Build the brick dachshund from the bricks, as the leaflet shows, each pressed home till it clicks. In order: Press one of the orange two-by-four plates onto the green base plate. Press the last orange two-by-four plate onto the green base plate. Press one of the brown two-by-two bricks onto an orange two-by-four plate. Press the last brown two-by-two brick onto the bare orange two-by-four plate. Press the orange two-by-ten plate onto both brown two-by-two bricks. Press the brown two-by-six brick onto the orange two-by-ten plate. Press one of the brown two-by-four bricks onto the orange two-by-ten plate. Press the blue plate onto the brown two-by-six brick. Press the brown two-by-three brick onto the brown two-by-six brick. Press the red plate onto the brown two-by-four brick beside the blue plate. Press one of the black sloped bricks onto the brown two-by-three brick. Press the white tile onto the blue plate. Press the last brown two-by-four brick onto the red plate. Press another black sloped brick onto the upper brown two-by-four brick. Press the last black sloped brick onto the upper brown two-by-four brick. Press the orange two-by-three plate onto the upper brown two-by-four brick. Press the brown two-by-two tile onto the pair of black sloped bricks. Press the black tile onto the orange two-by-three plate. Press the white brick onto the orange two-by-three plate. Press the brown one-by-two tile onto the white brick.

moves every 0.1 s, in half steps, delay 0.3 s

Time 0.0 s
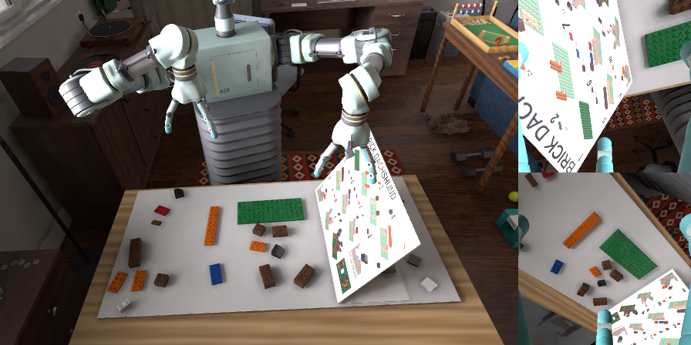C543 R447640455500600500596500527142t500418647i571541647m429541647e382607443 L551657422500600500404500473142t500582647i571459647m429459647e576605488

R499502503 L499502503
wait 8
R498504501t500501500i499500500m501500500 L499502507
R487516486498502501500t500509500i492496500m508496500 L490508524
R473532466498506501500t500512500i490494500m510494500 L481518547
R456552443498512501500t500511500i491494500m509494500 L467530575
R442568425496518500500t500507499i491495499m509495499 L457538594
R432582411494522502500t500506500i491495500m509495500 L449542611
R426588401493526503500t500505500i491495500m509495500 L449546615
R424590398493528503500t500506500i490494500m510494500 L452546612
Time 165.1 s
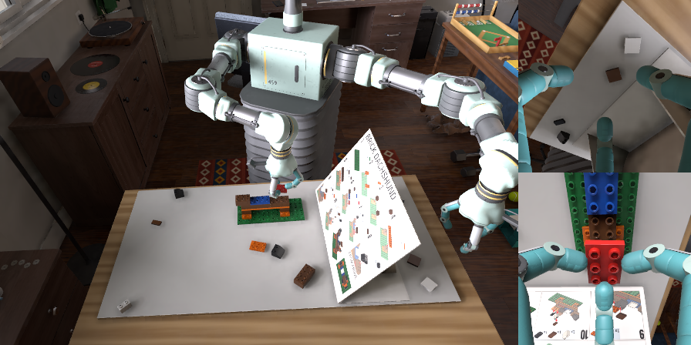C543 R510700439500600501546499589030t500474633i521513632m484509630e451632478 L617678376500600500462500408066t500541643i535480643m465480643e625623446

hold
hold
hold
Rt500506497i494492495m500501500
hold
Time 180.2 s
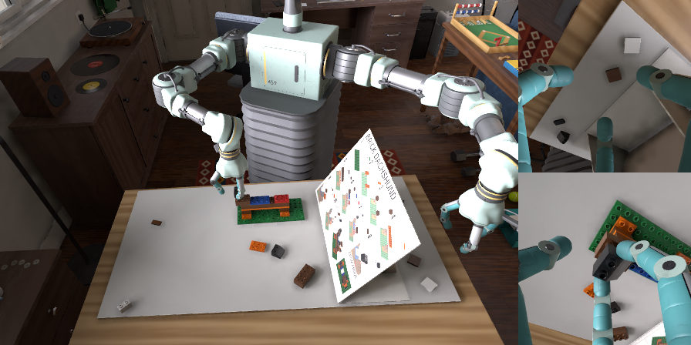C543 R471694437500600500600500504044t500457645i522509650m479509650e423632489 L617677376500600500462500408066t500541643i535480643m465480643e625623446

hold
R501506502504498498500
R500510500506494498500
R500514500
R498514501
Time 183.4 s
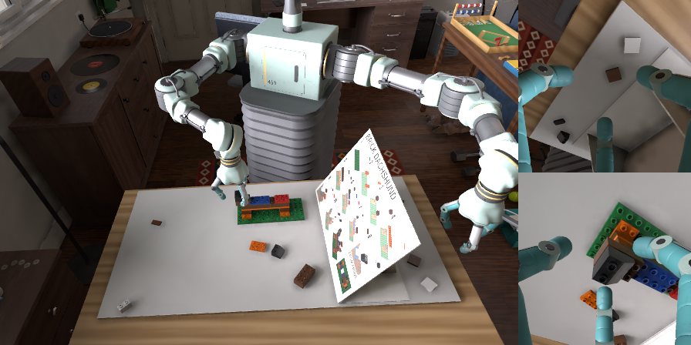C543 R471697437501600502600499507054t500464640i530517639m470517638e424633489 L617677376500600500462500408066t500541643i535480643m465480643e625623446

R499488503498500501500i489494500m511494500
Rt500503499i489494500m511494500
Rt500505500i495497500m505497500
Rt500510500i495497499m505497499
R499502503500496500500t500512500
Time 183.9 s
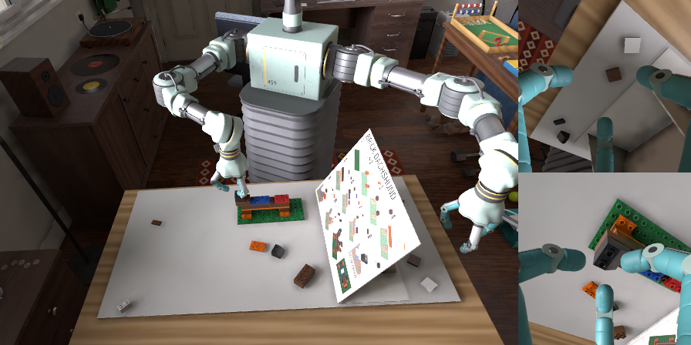C543 R471693437500600500600500507027t500473633i516510633m484510633e423630489 L617677376500600500462500408066t500541643i535480643m465480643e625623446

R500504504500478500500t500500499i496497498m504497498
R502506504500456500500t500503496i490494494m510494494
R504508505500438500500t500500499i499499500m501500500
R506508504500430500500t500507498i496498497m504498497
R506510504500428500500t500501502i504502503m496503503
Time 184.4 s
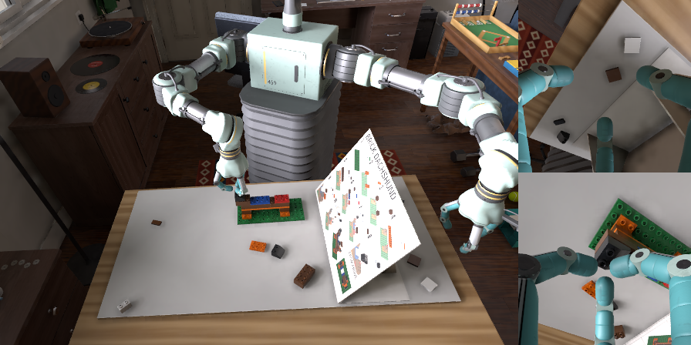C543 R471693437500600500599500512013t500482632i511506632m489506632e423630489 L617677376500600500462500408066t500541643i535480643m465480643e625623446

R506510504500428500500t500500501i500500501m500500501
R506508504499430498500t500500502i503502503m496502503
R504508505499430498500
R504508505500430500500i502501501m498501501
R504508505500432500500t500501500
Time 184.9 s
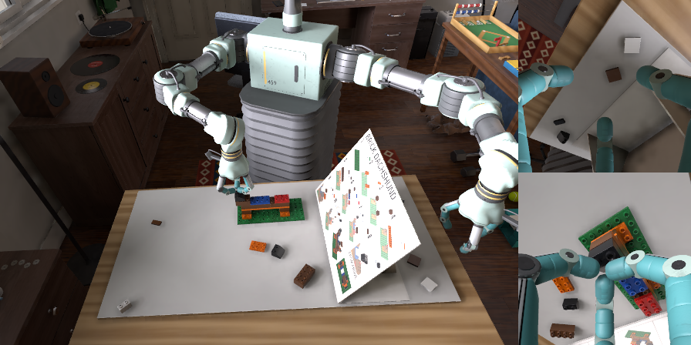C543 R473695437500600500581500558008t500485632i509505631m491505631e424628488 L617677376500600500462500408066t500541643i535480643m465480643e625623446

R504510505500450500500
R502512504
R502516504
R503520503
R504524505
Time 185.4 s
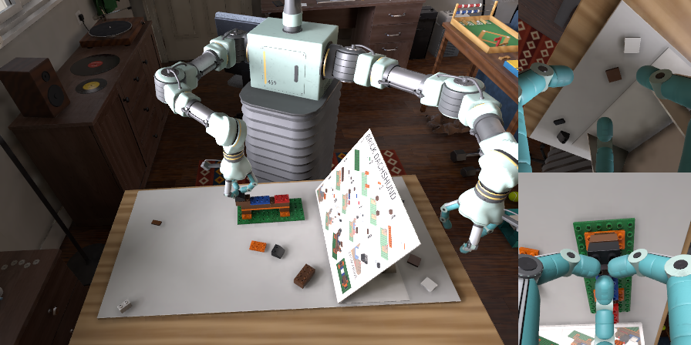C543 R474696437500600500547500588010t500487632i511506633m489506633e425627488 L617677376500600500462500408066t500541643i535480643m465480643e625623446

R506526504
R504524505
R502520504t500498502i502502502
Rt500498503i502502503
R498516505t500497504i503502504
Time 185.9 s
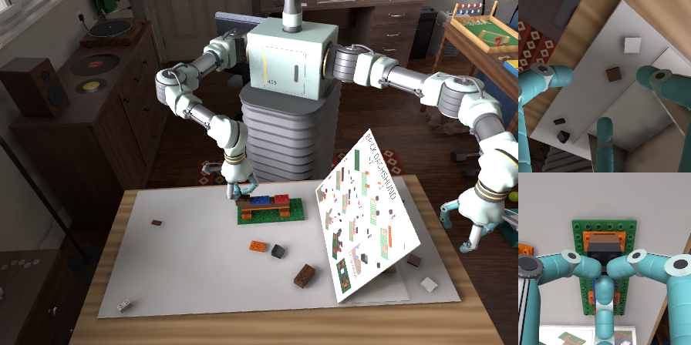C543 R475698437500600500546500589007t500489630i510505630m489506633e426628488 L617677376500600500462500408066t500541643i535480643m465480643e625623446

R495504504i504503505
R493492503t500496505
R491478504t500496505i505503505
R493466505t500496504i504503504
R504456505t500499501i501500501
R516454506t500501498i499499498
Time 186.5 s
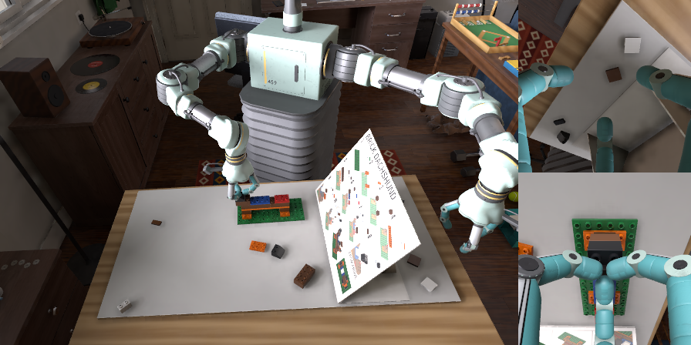C543 R474697437500600500546500589011t500486634i512507634m489506633e426628488 L617678375500600500462500408066t500541643i535480643m465480643e625623446

R517466504t500502498i498498498
Ri498499498
Rt500501499
hold
hold
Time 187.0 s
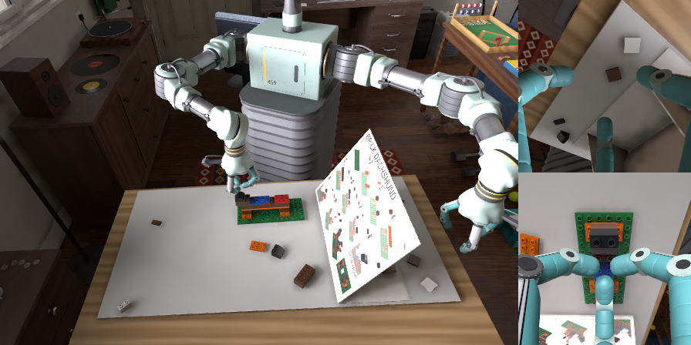C543 R476690438500600500546500589011t500487633i512507633m489506633e427622488 L617677376500600500462500408066t500541643i535480643m465480643e625623446

hold
hold
R487486516 L490526498t500497497i496502495m504502495
R473470529 L481554491t500495494i496502494m504502494
R448458552 L466592482t500494493i496502494m504502494
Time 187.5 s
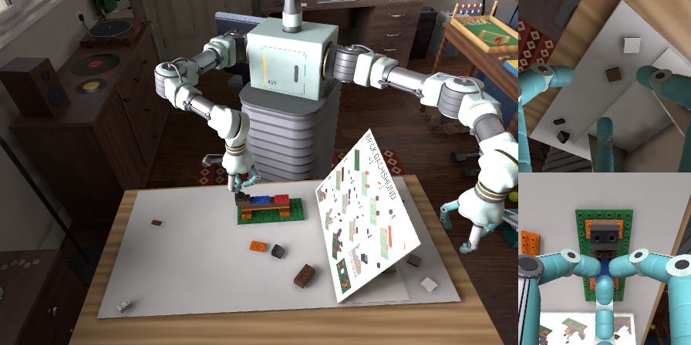C543 R476690437500600500546500589010t500487633i511507633m489506633e427622488 L617677376500600500462500408066t500541643i535480643m465480643e625623446

R429458574 L458614477500498500500i496502494m504502494
R411462592 L454626474i497502495
R401464600 L458624477t500499499m502501497
R398466604 L465612480t500498498
R400468603 L472596486t500498499i499501499m501501499
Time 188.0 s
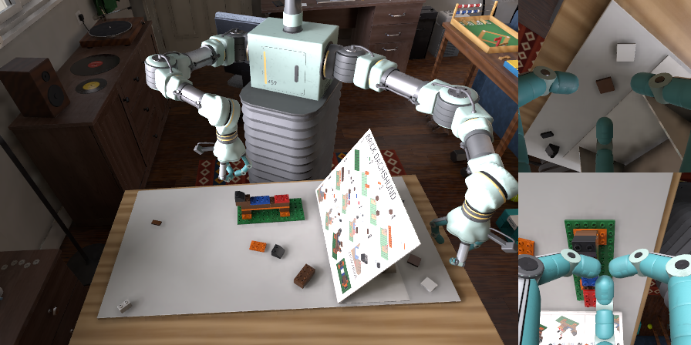C543 R466682448500600500546500589010t500487633i511507633m489506633e415617497 L611695371500600501462501407050t500534635i528483634m472484634e620630442

R409470597 L483574492t500498501i495503498m505503498
R417476587 L491554499t500500499i500500501m499500500
R431482573 L497532503t500500498i501499501m499499500
R443492561 Lt500500498
R457502547
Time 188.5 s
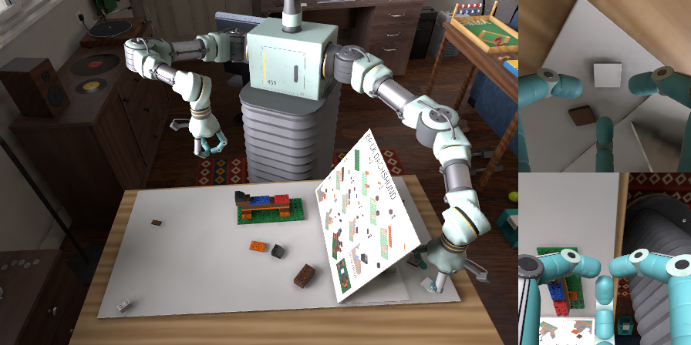C543 R445675470500600500546500589010t500487633i511507633m489506633e396612519 L606715368500600500463500407045t500532634i526485632m474485632e611641437

R469508535
R483510520 L499500503499498498500
hold
R497504503
hold
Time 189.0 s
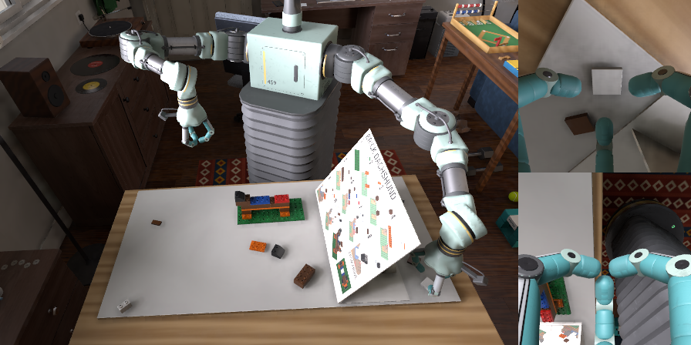C543 R438675478500600500546500589010t500487633i511507633m489506633e390612530 L606716368500600500463500407047t500532632i527484633m473484632e611642437

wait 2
L499512503500502500500
L498526501
L496538502
L497536503
L499528503498500501500
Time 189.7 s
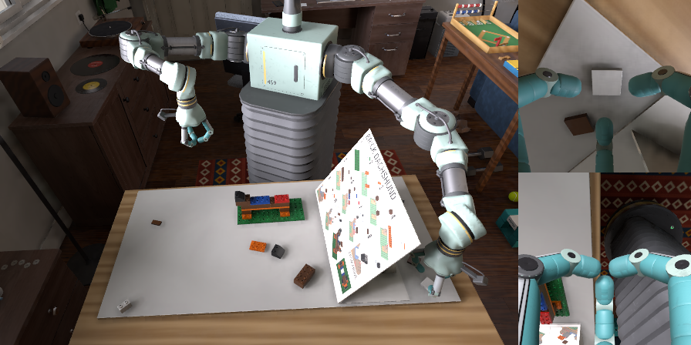C543 R437675478500600500546500589010t500487633i511507633m489506633e390612530 L606717368500600500463500407047t500532632i527484633m473484632e610643437

L500518504
L500510504
hold
hold
hold
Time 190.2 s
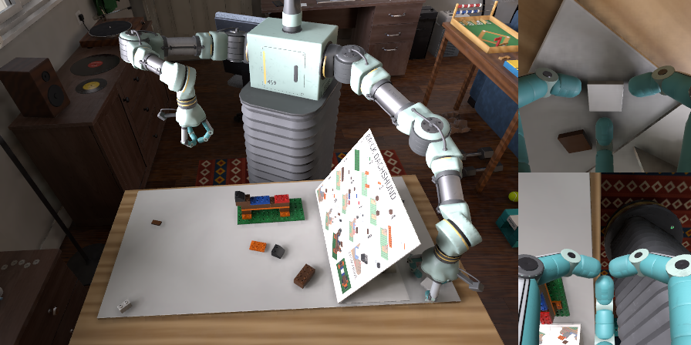C543 R437675478500600500546500589010t500487633i511507633m489506633e390612530 L605723368500600500463500407047t500532632i527484633m473484632e608646436

Lt500492500i493504500m507504500
Lt500488500i490506500m510506500
Lt500493500
Lt500501500i501500500m504502500
Lt500499498i498502498m500500499
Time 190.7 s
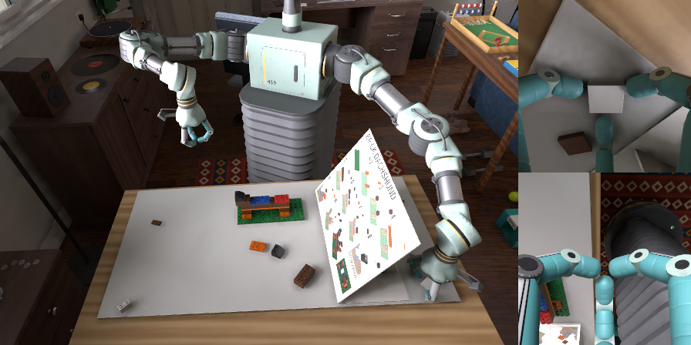C543 R437675478500600500546500589010t500487633i511507633m489506633e390612530 L605723368500600500463500407034t500525633i522486633m480488632e608646436

Lt500496497i495503497m502501498
Lt500495498i493504497m505503497
Li493505497
Lt500495498m504502498
hold
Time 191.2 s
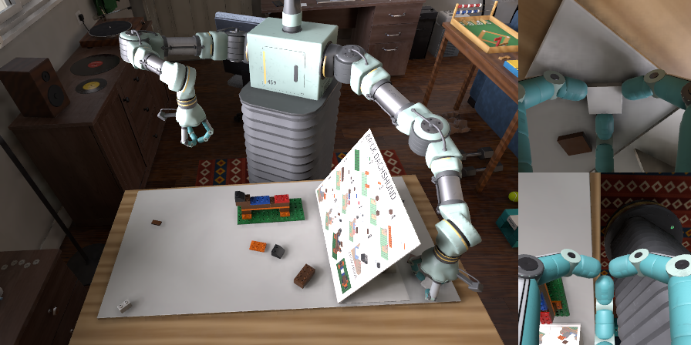C543 R437675478500600500546500589010t500487633i511507633m489506633e390613530 L605723368500600500463500407032t500526633i522487632m482489631e608646436

hold
R499498503 L499498503
R499490503e501492497 L499488503e490488496
R499474503e501476497 L499474503e490472496
R499458503e501458497 L500454504t500496498i497505497m500500501e491454495
R500442504e502442499 L498440505i497506498e494440496
R500434504e502434499 L498430505e497434497
R500434504e504434498 L498430505m501501499e494436496
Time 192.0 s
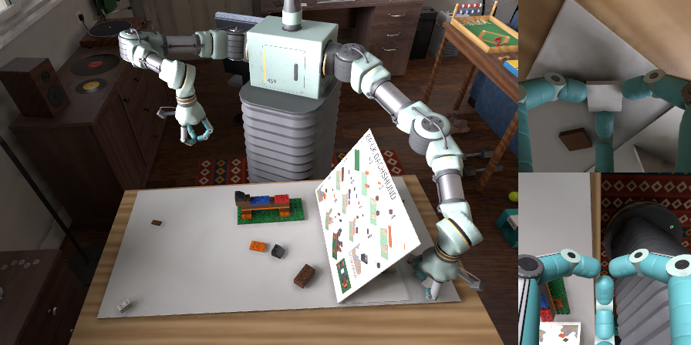C543 R437671478500600500546500589010t500487633i511507633m489506633e390610530 L605720367500600500463500407031t500526633i521486632m483490631e608642436

R499440503e503436497 L500438504e491440495
R499442503e503438497 L500440504e491440495
R499442503e503438497 L500442504e490440496
R499442503e501438497 L497440503e491440495
R500442504e501438497 L498440505i496506497e491440495
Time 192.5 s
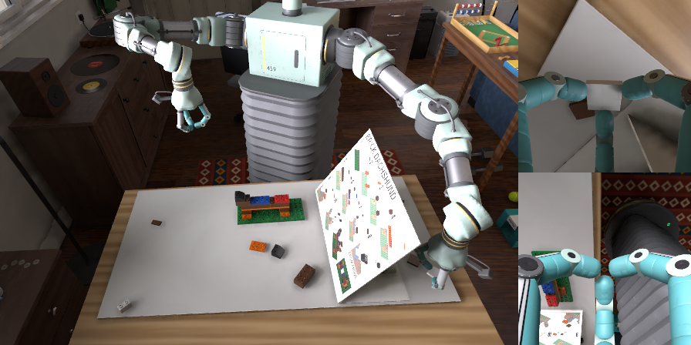C543 R437656478500600500546500589010t500487633i511507633m489506633e390597530 L605705368500600500463500407031t500525633i521486633m483490631e609629436

R500444504e501438497 L498442505e490442496
R500446504e501440497 L500444504e489442494
R499454503e500444496 L500450504e486446493
R499466503e500456496 L498464505i496507497m501501499e485456491
L498480505e489476494
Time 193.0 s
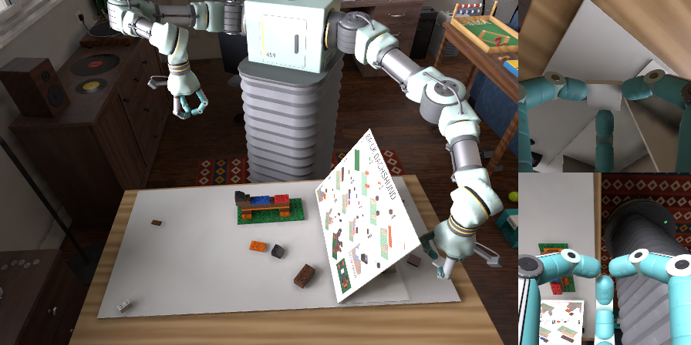C543 R437644478500600500546500589010t500487633i511507633m489506633e390584530 L605692368500600500463500407031t500526633i521486633m483490631e609617436

Li496507496
Lt500495497
Li495507496
hold
Lm502501499
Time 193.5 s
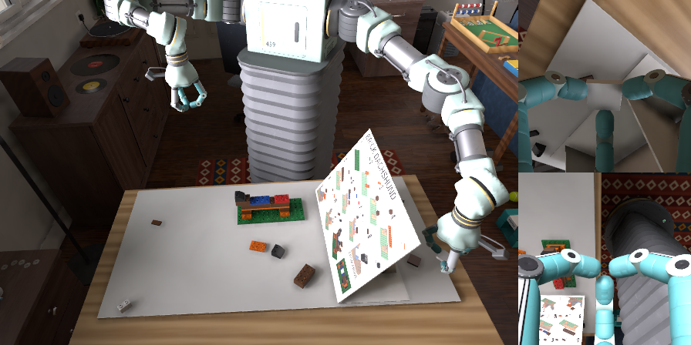C543 R437641478500600500546500589010t500487633i511507633m489506633e390579530 L605689368500600500463500407031t500526633i522487633m483491630e608611436

hold
L500488504
R499500503 L498468505
L497438508500502500500
L490408513
L483384522500504500500
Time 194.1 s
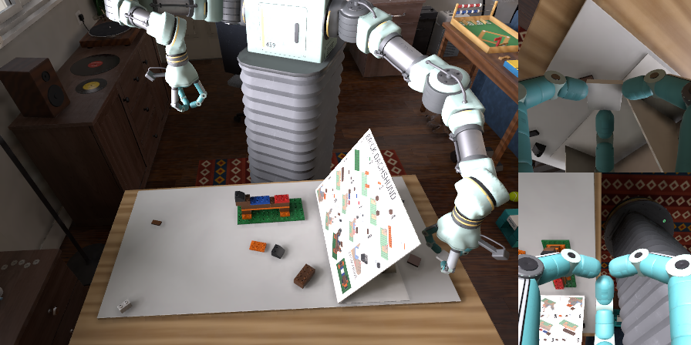C543 R437641478500600500546500589010t500487633i511507633m489506633e390579530 L605687368500600500463500407031t500526633i522487633m483491630e609610437

L471368534500506500500
L455364547500510500500
L436370560500514500500
L418388572502520499500
L400412582502524499500
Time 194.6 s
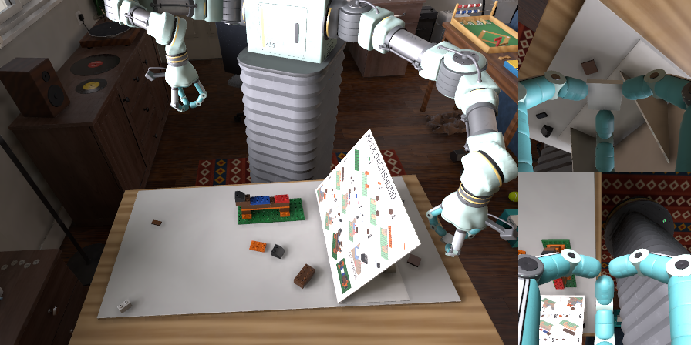C543 R437641478500600500546500589010t500487633i511507633m489506633e390579530 L601665372500600499459499409031t500526633i522487633m483491630e619598441

L383442587502530499500
L372472587501536502500
L365498586501544502500
L363522582503550501500
L363540577502556499500m501501500
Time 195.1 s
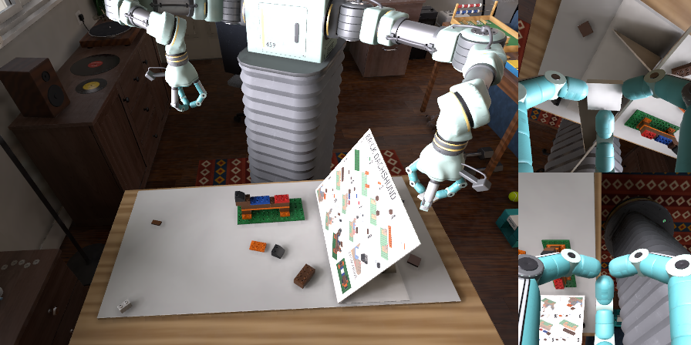C543 R437641478500600500546500589010t500487633i511507633m489506633e390579530 L581647388500600499444500417031t500526633i522487633m483491630e624590445

L364552573502562499500
L367562570501568502500
L369568566501574502500
L373574565501576502500e413522454
L374576562501580502500
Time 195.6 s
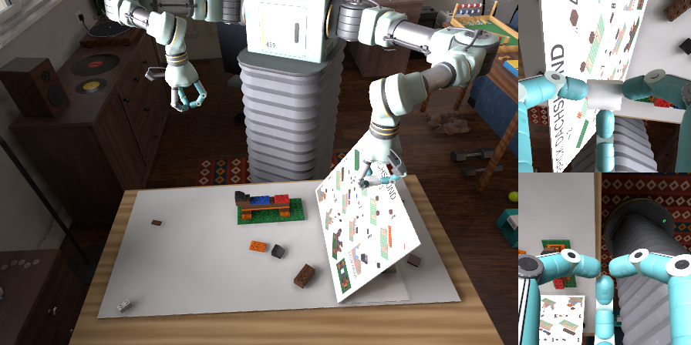C543 R437641478500600500546500589010t500487633i511507633m489506633e390579530 L556653402501600500418501442031t500526633i522487633m483491631e615593439

L376578561501584502500
L377580559500586500500
L379580558500586500500
L382580559500586500500
L384578560499586503500
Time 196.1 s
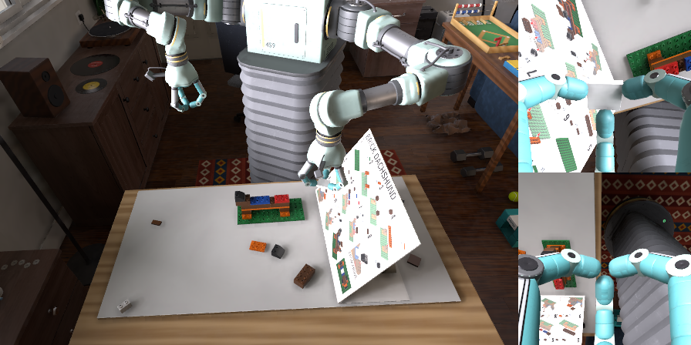C543 R437641478500600500546500589010t500487633i511507633m489506633e390579530 L530669416500600500400500496031t500526633i522487633m483491631e595598430

L385576562499584503500
L389574562501580502500
L398570561500572500500
L415568556500562500500
L439566545499550503500
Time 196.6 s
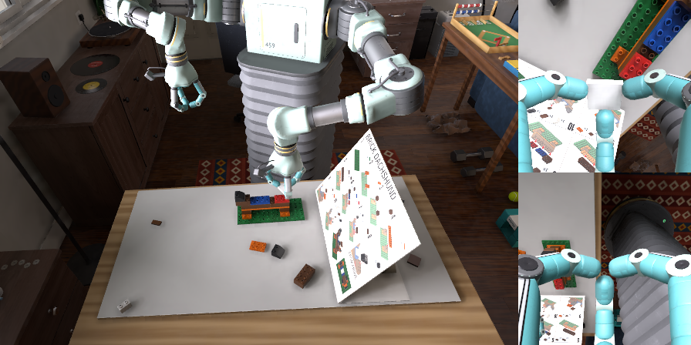C543 R437641478500600500546500589010t500487633i511507633m489506633e390579530 L505685428500600500416500555031t500526633i522487633m483491631e570607427

L461562532499536503500
L484554518499522503500
L495540509500512500500
L501524502
hold
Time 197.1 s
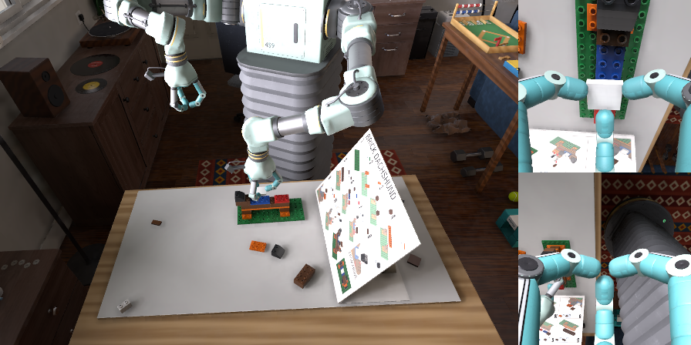C543 R437641478500600500546500589010t500487633i511507633m489506633e390579530 L490699438500600500444500583031t500526633i522487633m483491631e555615429

hold
hold
hold
hold
L504500500
L506500500t500495498m501502499
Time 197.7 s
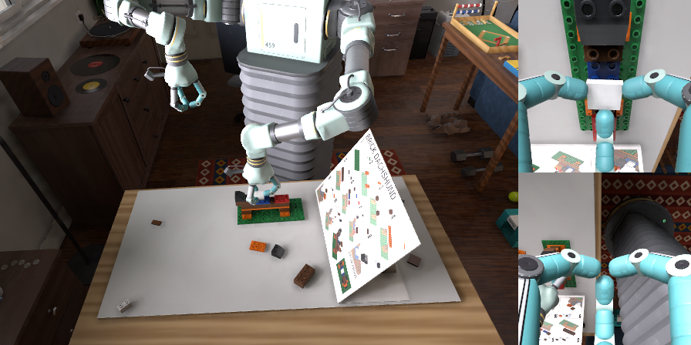C543 R437641478500600500546500589010t500487633i511507633m489506633e390579530 L490703438500600500447500585031t500526633i522487633m483491631e554616429

hold
hold
hold
L501508502500496494500
L501514502501494487500
L501516502
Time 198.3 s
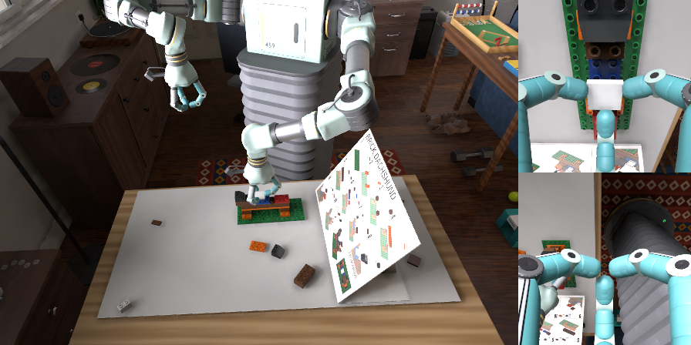C543 R437641478500600500546500589010t500487633i511507633m489506633e390579530 L491702438500600500447500585031t500526633i521487632m483492631e554616429

L501514502
L503512501
L505510502
L505508502
L503506501
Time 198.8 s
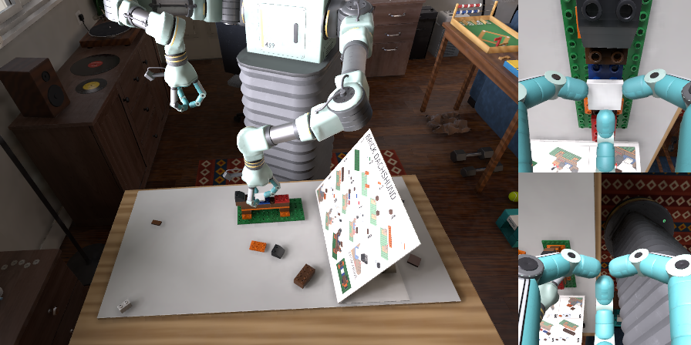C543 R437641478500600500546500589010t500487633i511507633m489506633e390579530 L490705438506600501445503583031t500526633i521487632m483492631e550617430

hold
L498504501
L498506501
L501508502
hold
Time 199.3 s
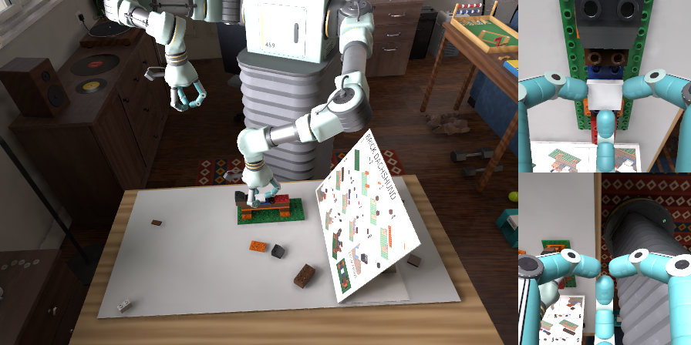C543 R437640478500600500546500589010t500487633i511507633m489506633e390579530 L491706438506600500445503583031t500526633i521487632m483492631e550618430

hold
L503502503t500496498i497505498
L503500501t500499500i499502500m501500500
Lt500501500i501500500m499500500
L503500501t500502500i502499500m498499500
L503496501499500503500t500504500i503498500m496498500
L503490503499500507500t500505500i504497500m496497500
L503486503498500512500i504497500m492495501
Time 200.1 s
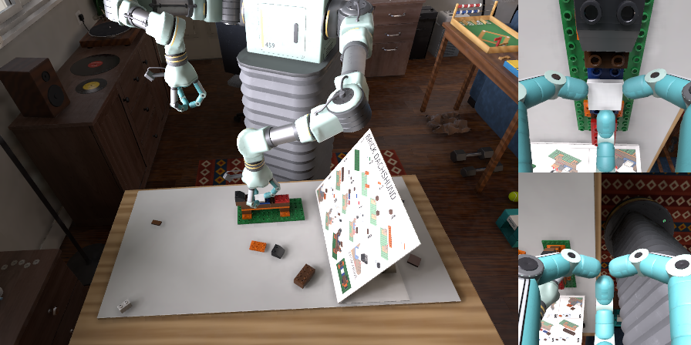C543 R437641478500600500546500589010t500487633i511507633m489506633e390579530 L490706438506600501445503583033t500528633i523487632m482491630e550618430

L503486503498500512500t500502499m493495501
L503490501m495496501
Li501500500m497497501
L503500501501500502500
L501502502m499499501
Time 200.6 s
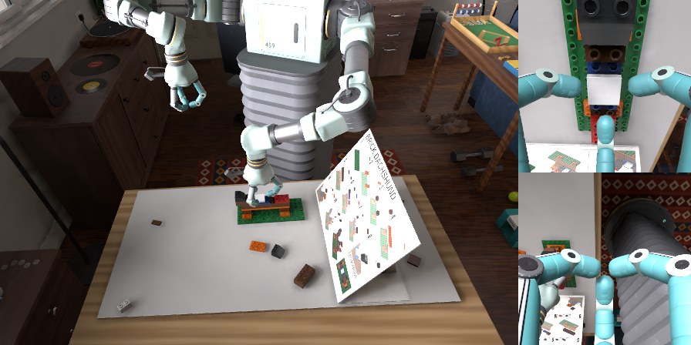C543 R437640478500600500546500589010t500487633i511507633m489506633e390579530 L491703438500600500444500583047t500532632i527484632m474485632e554617429

hold
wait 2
L499502503t500496500i497502500m504502500
L495502504t500488500i490506500m511506500
Li490506500
Lt500489500i490506500m511506500
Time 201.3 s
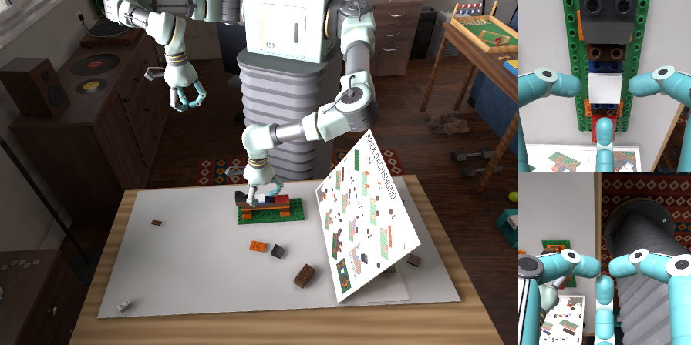C543 R437641478500600500546500589010t500487633i511507633m489506633e390579530 L490703438500600500444500583046t500531632i527484632m473484633e555617429

Lt500495500i495503499m504503499
Lt500498498i495503496m505503496
Lt500501500i497501500m503502500
L503502501t500498501i497502501m503502501
L503506501t500497501m502501502
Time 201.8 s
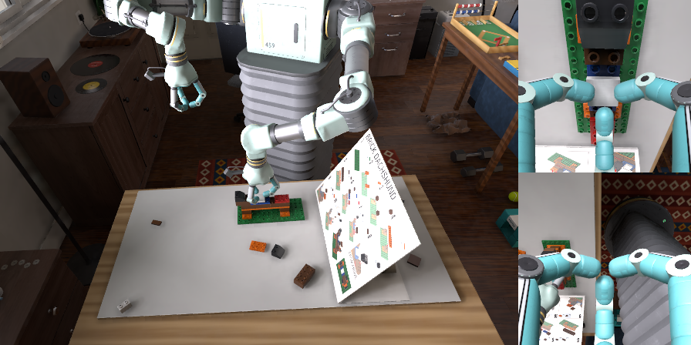C543 R437641478500600500546500589010t500487633i511507633m489506633e390579530 L490703439500600500445500583018t500518632i515492631m485492631e554617430

L503510501t500496501
L503514501t500496497i494503496m506503496
L501516502t500492494i488507491m512507491
L503516501t500499499i499501499m502501499
L503516501t500502503i504497504m496497504
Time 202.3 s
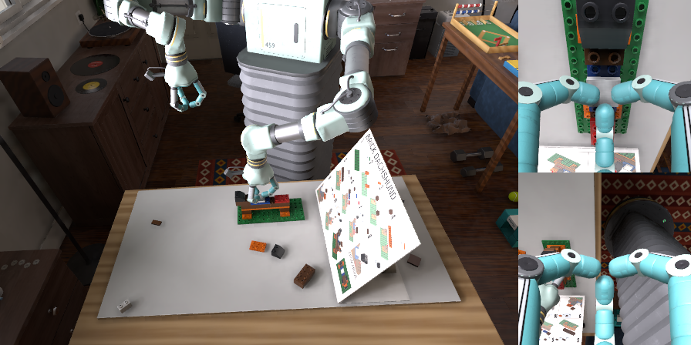C543 R437641478500600500546500589010t500487633i511507633m489506633e390579530 L490704438500600500445500583011t500514633i512493632m489493633e554618430

L503516501m495496504
L503522501t500503504m495496504
Li504498503m495496504
Lt500504504i504498504m495496504
Lt500504505i505498504m494496505
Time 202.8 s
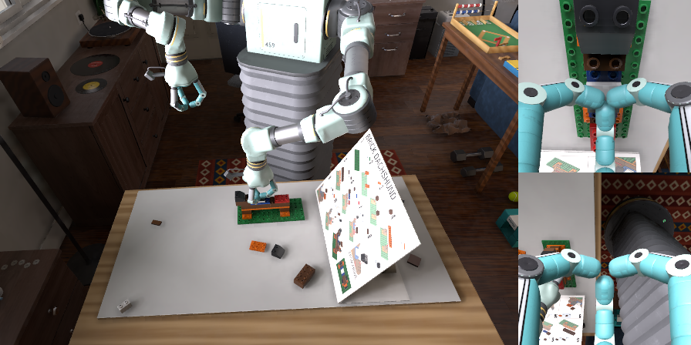C543 R437640478500600500546500589010t500487633i511507633m489506633e390579530 L489706438499600500445500583004t500511630i508495630m492495630e553619430

L504516500t500505505
L504506500i506497505m493496506
L506492500t500506506i507497505m493496506
L504478500t500506506i507497505m493496506
L507468501t500505504i505498504m494496504
L512458503t500502501i499501500m499499501
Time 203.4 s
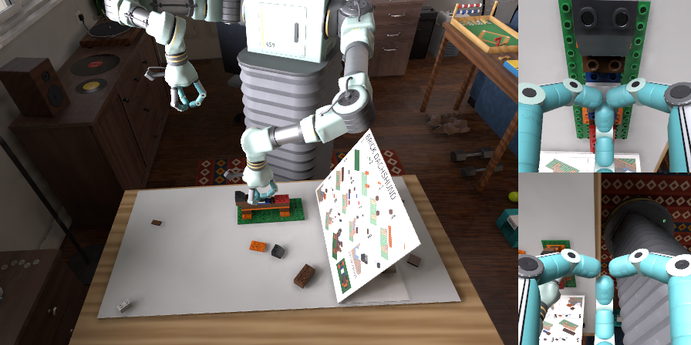C543 R437641478500600500546500589010t500487633i511507633m489506633e390579530 L489706438499600500445500583009t500512633i511493632m489494632e553619430

L519454505t500498497i497502497m503502497
L518466506t500497497i496502497m504503497
Lt500497497
Lm502501499
hold
